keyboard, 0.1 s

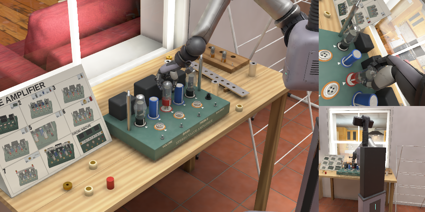R 46 923 1569, 0 100 0, -97 0 26, 28, tips 12 18 104, 20 58 105, 5 59 105, -8 36 47. Base. Camera 1080, 1 54 84, 100 -2 0

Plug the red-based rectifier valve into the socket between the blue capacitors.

> d1 f2 s1 x15
